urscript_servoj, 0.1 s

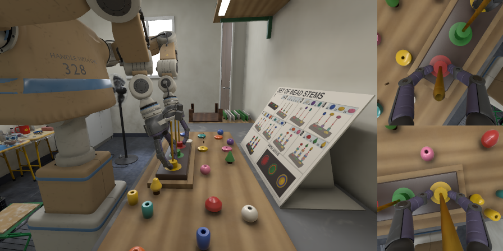R joints 103 -6 -123 106 -65 -15 -58, 381 -92 62, 35 -7 -93, -19 -98 1, 28, tips 0 -22 146, 0 23 147. L joints 105 13 -130 110 -34 -12 -145, 381 80 61, 20 -30 -93, -83 -56 0, 28, tips 0 23 146, 0 -22 146. Torso joints 511. Base. Camera 465 -577 300, -6 97 -25, 100 6 -2
servoj([1.7978, -0.1053, -2.1549, 1.8485, -1.1289, -0.2693, -1.0188]) # right
rq_move(197) # right
set_thumb([0.000, -0.022, 0.146]) # right
set_index([0.000, 0.023, 0.147]) # right
servoj([1.8258, 0.2290, -2.2671, 1.9258, -0.5975, -0.2039, -2.5341]) # left
rq_move(199) # left
set_thumb([0.000, 0.023, 0.146]) # left
set_index([0.000, -0.022, 0.146]) # left
set_torso([0.511])
set_base([0.000, 0.000, 0.0000])

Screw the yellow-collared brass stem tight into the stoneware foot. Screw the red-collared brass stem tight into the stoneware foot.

servoj([1.8314, 0.0599, -2.2307, 1.9756, -0.8736, -0.3728, -1.6081]) # right
rq_move(176) # right
set_thumb([0.000, -0.028, 0.146]) # right
set_index([0.000, 0.028, 0.147]) # right
servoj([1.7861, 0.1132, -2.1724, 1.9517, -0.8514, -0.3692, -1.8839]) # left
rq_move(180) # left
set_thumb([0.000, 0.027, 0.146]) # left
set_index([0.000, -0.027, 0.147]) # left
set_torso([0.512])
set_base([0.000, 0.000, -0.0001])
